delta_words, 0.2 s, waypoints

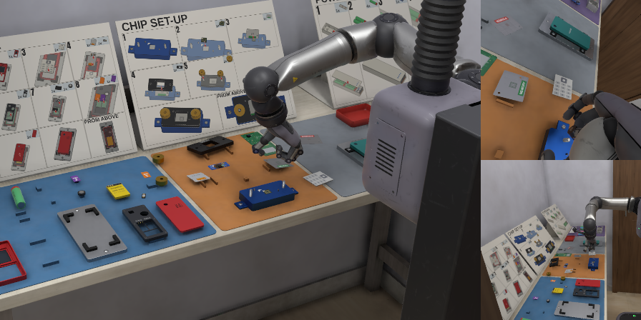R 101 804 1479, -31 94 14, 94 29 15, 29, tips 13 11 91, 13 68 91, 5 37 62, -8 34 55. Base. Camera 872, 2 48 88, 100 -4 0

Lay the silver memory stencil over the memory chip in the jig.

R right 9 up 1 away 36 tipaway 13 ccw 34 tipright 3t499499500m500500500r500500499 B500500500
